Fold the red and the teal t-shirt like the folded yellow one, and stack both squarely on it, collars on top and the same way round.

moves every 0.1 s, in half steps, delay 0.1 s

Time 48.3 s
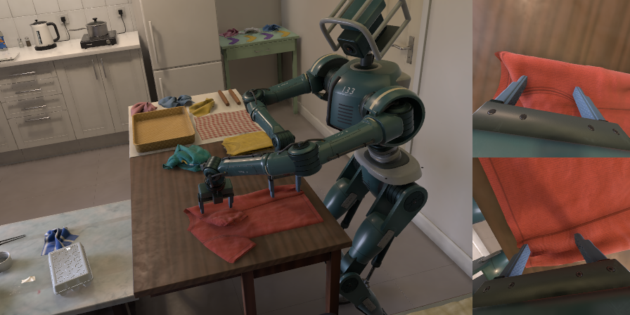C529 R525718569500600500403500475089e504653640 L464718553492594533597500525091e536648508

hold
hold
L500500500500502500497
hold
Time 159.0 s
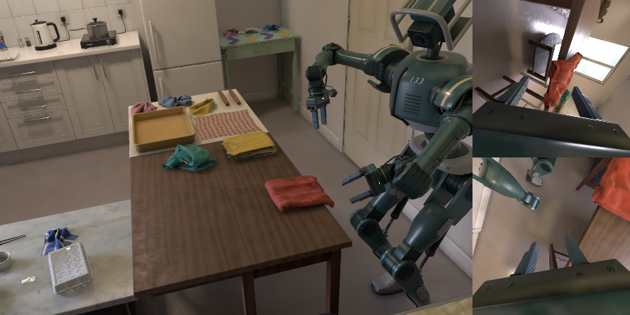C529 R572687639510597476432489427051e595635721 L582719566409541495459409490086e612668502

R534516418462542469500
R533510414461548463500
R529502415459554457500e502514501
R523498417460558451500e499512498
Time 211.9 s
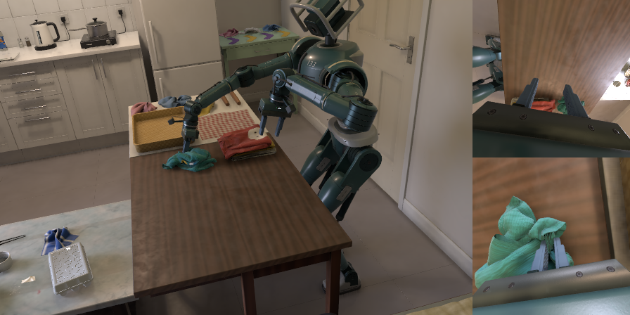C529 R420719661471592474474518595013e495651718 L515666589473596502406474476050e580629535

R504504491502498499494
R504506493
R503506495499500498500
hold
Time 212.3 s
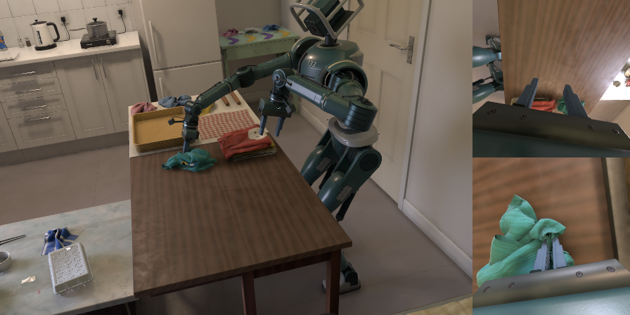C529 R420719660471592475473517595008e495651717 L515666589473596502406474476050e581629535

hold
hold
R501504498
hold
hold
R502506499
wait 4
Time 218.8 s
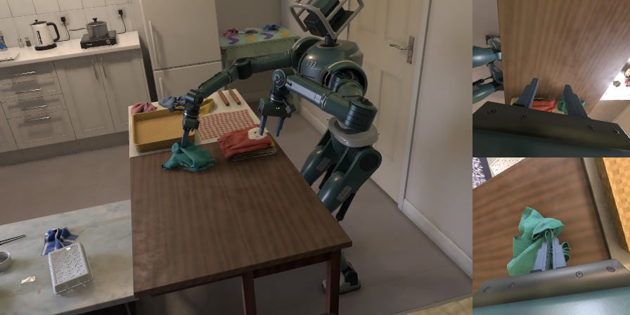C529 R421702658464591480484515598007e493640722 L515666589473596502406474476050e581629535

R504456493491516505500e499472519
R504456493491518505500e500470516
R506460490491518505500e499474511
R506460490491516505500
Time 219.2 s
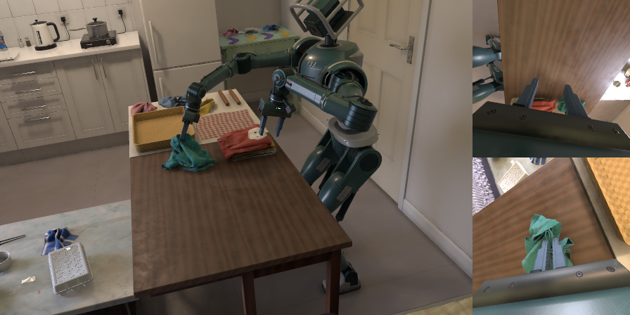C529 R422692657458588479496521598007e492634725 L515666589473596502406474476050e581629535

R506462490493516504500
R507460488493516504500
R509466487493514504500
R506470490493512506500
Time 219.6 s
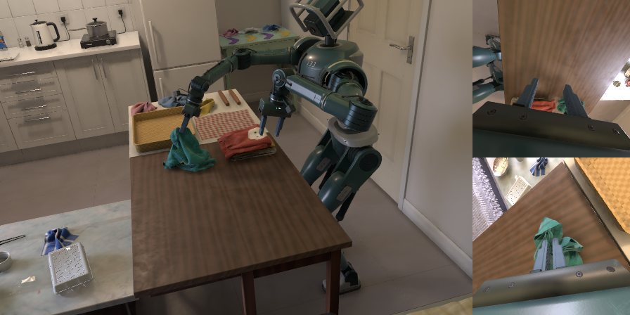C529 R423684654452585479506527596007e492631727 L515666589473596502406474476050e581629535

R506472490493512504500
R506474490495510504500
R506478492495508504500
R506482492497508503500
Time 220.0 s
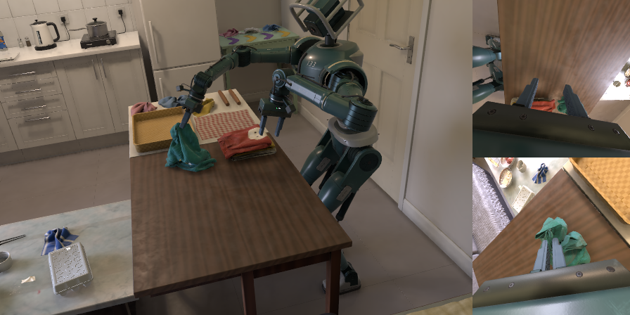C529 R424678652448583479513532594007e493628727 L515666589473596502406474476050e580629535

R503490495
hold
hold
R499500502498500501500
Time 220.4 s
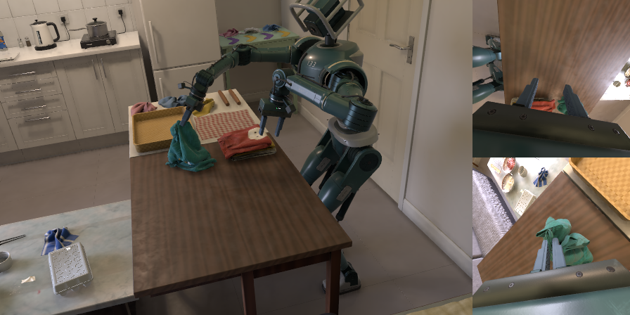C529 R425677651447582480515533593007e493627726 L515666589473596502406474476050e580629535

hold
R500500500
hold
hold
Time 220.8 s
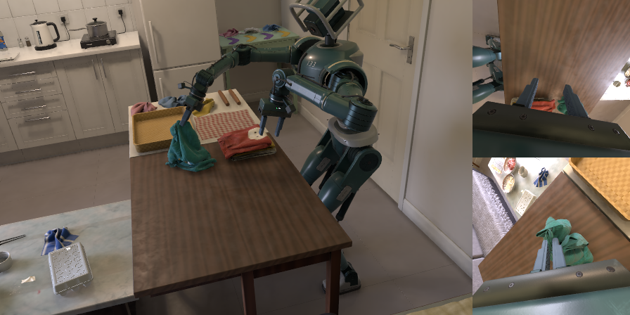C529 R425677651447582479515534593007e493627727 L515666589473596502406474476050e580629535

hold
hold
hold
hold
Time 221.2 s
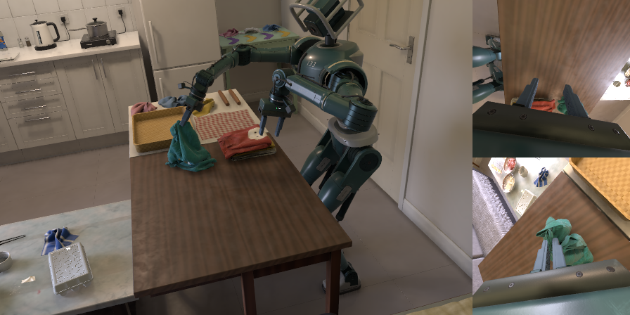C529 R425677651447582479515534593007e493627727 L515666589473596502406474476050e581629535

hold
hold
hold
hold
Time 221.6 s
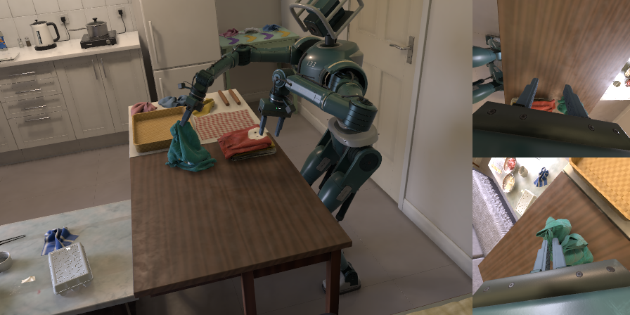C529 R425677651447582479515534593007e493627727 L515666589473596502406474476050e581629535

R501490496496504501500
R502480491492508502500
R503470489488510503500
R505466486486512504500
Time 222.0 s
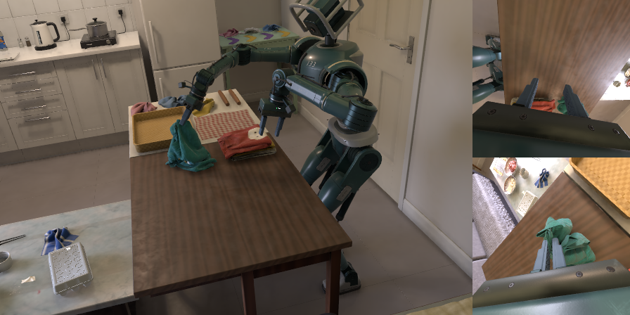C529 R425674650445581478518537591007e493626727 L515666589473596502406474476050e581629535

R504462484485514504500
R506458484483514505500e503478503
R505454482483516505500
R507450481481518505500
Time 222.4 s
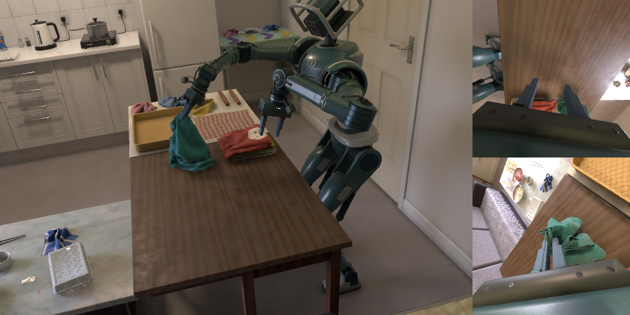C529 R426665647440576474525548584007e493622727 L515666589473596502406474476050e580629535

R509448481479518506500
R508446483479518508500
R508442483477518506500
R510442483476516504500
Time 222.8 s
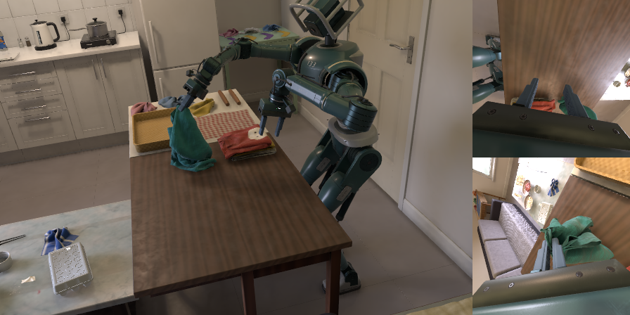C529 R428654643433569472533562571007e494619727 L515666589473596502406474476050e580629535

R510442483476514504500
R510440485474514505500
R510442485474512503500
R509446487476512502500
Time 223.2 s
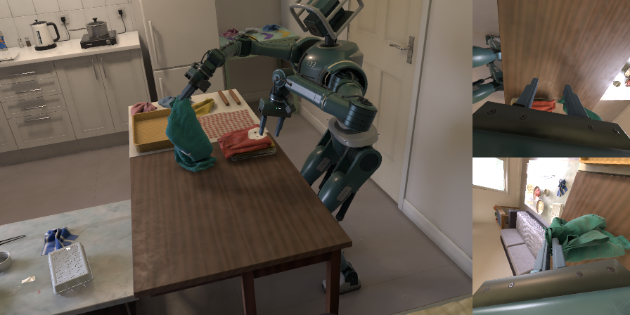C529 R430641639428561467538575555007e494616728 L515666589473596502406474476050e580629535

R509448489478510502500e504480501
R511450489480510501500
R510454491480510503500
R508460492482508503500
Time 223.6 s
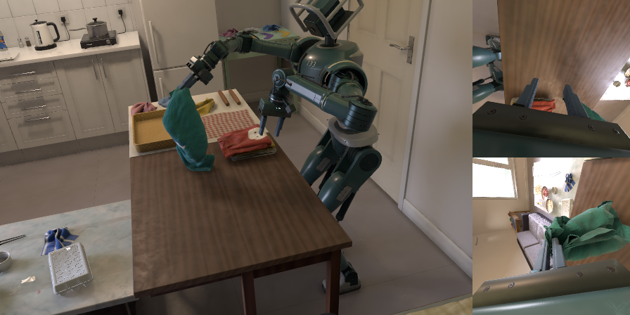C529 R432631637424554464541583539007e495613728 L515666589473596502406474476050e580629535

R507466494486506502500
R507472494488506501500
R505484495
hold
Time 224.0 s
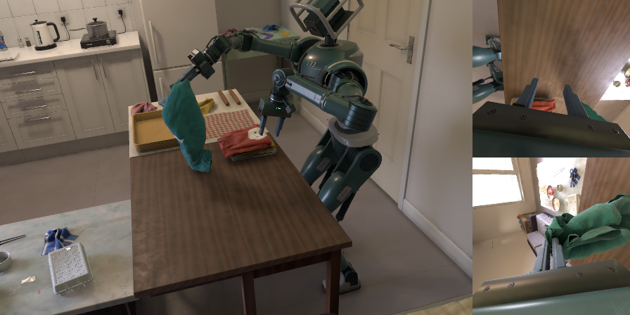C529 R434624636422550462541587528007e496612727 L515666589473596502406474476050e580629535

hold
hold
hold
B500502500
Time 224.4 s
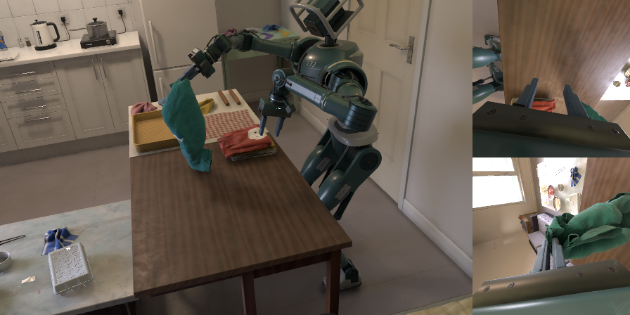C529 R434624635422549462541587528007e496612727 L515666589473596502406474476050e581629535

B499506501
R500500500 B497511503
B496515504
B495520505
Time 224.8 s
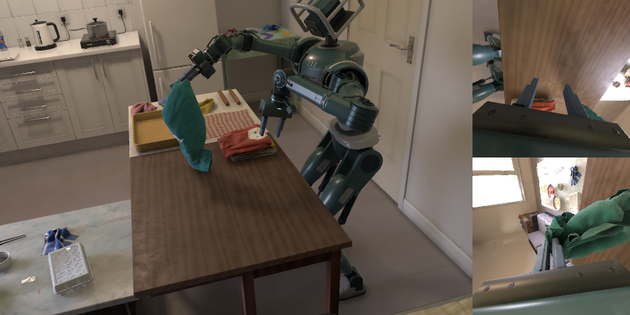C529 R435624632422550462541587529007e497612723 L517666586473596502406474476050e583629531

B494524506
B493528507
B493531508
B492533509
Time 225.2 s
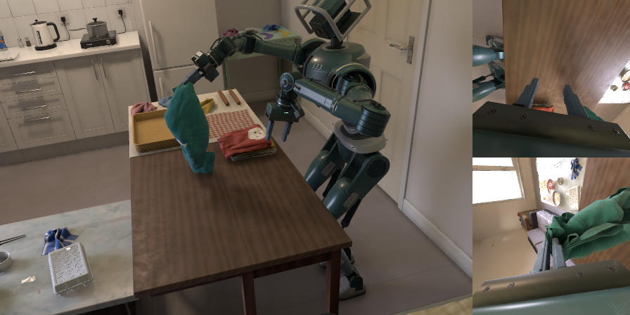C529 R440624619423550460540587529007e500612710 L522666575473596501407474474050e590629520

B491535510
B491537510
B491538509
B491538509
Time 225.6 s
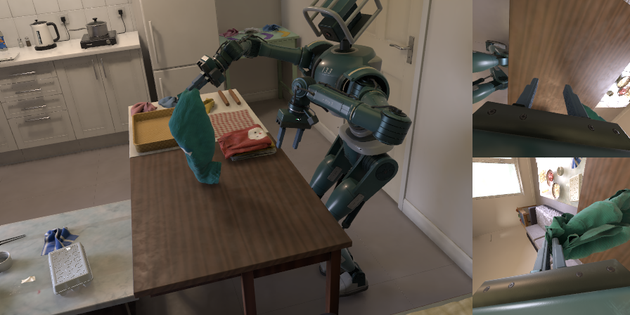C529 R447624600424549458540587531007e505612692 L531666558473596501408474471050e600629505

B491538510
B491537510
B491534509
B492532508
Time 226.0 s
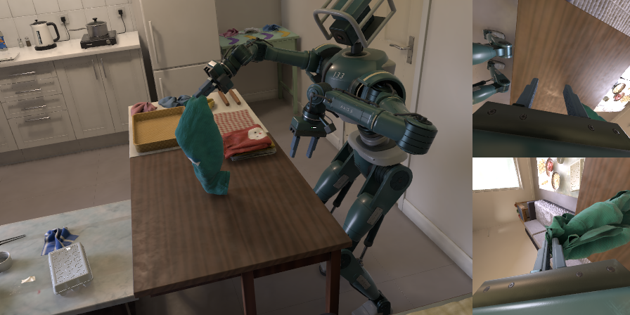C529 R456624580425550456539587532007e510612675 L540666541473596500409474469050e611629490

B493529507
B494526507
B495523506
B496518505
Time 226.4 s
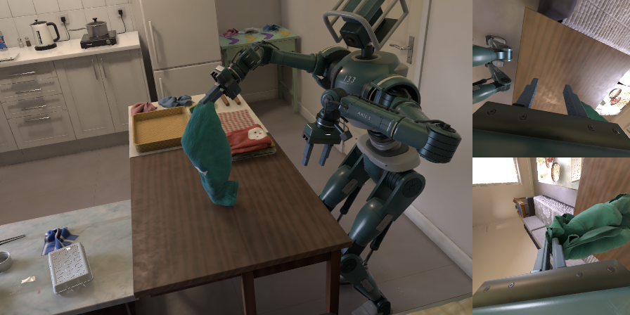C529 R462624566426550454538587533007e515612662 L548666528473596499409474467050e619629480

B497513503
B498509502
hold
hold
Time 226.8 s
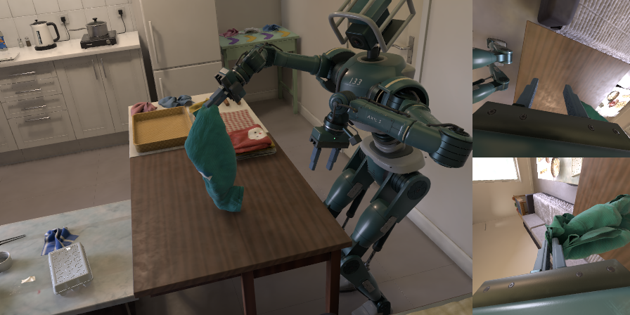C529 R465624560427550454538587533007e516612658 L551666523473596499410474466050e622629476

hold
hold
hold
hold
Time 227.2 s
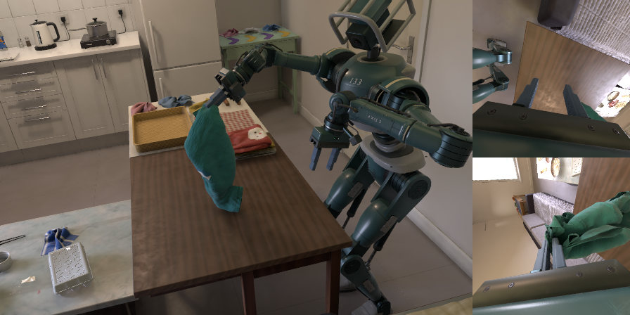C529 R465624560427550454538587533007e516612658 L551666523473596499410474466050e622629476

R500498500 L500498500
R500490500e500490500 L500490500e500490500
R500476500e500476500 L500476500e500476500
R500460500e500462500 L500462500e500462500
